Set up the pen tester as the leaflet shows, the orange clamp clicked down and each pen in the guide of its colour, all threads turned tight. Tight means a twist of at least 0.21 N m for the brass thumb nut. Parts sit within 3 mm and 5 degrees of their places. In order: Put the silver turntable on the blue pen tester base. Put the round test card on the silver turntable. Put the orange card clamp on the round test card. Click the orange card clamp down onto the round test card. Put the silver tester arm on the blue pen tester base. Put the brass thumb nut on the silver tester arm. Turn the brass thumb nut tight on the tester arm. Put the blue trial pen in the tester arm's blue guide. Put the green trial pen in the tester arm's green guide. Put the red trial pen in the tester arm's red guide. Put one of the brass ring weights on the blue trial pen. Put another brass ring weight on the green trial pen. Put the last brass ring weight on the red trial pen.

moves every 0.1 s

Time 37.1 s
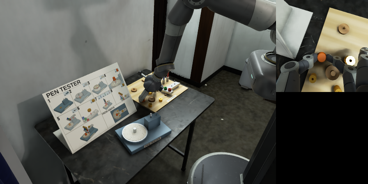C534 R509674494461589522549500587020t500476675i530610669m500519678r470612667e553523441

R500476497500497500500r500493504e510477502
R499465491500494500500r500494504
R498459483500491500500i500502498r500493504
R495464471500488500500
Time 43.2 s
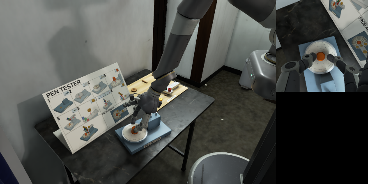C534 R497663423455588487473501596036t500466679i530625657m500526679r470622659e559510415

Rt500500498
R501499501t500511497
R500502501t500514497
R500506500
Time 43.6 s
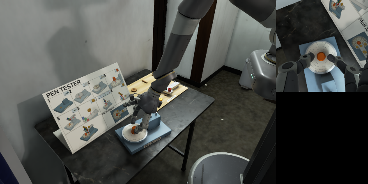C534 R497663423455588488474500596035t500467678i530625657m500526678r470622659e559509414

R500509500t500508499m500495500r500502498
R500509500t500504499m500498500
R500508500t500509497i500497502m500489497r500501499
R500505500t500516494i500493506m500478491r500498501
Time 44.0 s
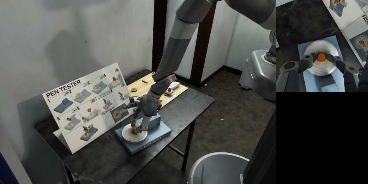C534 R497666422455588488473500596025t500474676i530624657m500522678r470621660e558513414

Rt500521492i500493506m500471487r500495504
Rt500516494i500492506m500478491r500492506
R501500500i500492506r500494504
R501496500i500492506r500496503
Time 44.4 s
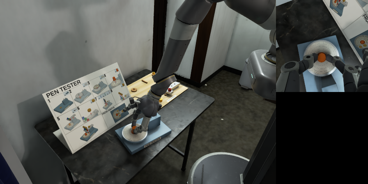C534 R497667422455588488473500596020t500477675i530615665m500519677r470609669e558513413

R500493501t500515495i500492505e504495497
Ri500492505m500479492r500501499e503496497
R500497500t500514495i500492505m500480492
Ri500492505
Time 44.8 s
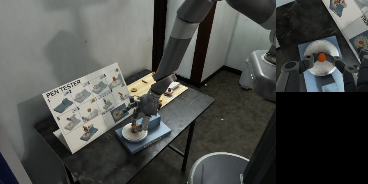C534 R497665422455588488473500596020t500477675i530605671m500520677r470607671e558512413

Rt500512496i500492504m500481492r500497502
Rm500482493r500495503
R500502501t500511496
R500505501t500509497i500498501m500486495r500499501
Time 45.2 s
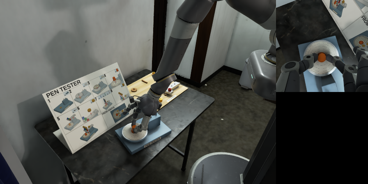C534 R497666423455588488473500596020t500477675i530597675m500520677r470604673e558512413

R501504500t500503499i500501500m500495498r500502499
R501502500t500499500m500501500r500503498
Rt500498500m500502500
Rt500497500m500503500r500504497
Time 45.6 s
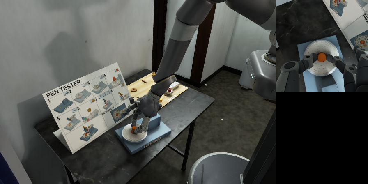C534 R497667422455588488473500596023t500475676i530599675m500522678r470603674e558513412

Rt500496500m500504500
Rt500493500i500513492m500507500r500508495
Rt500495500i500516490r500517488
Ri500516490r500514490
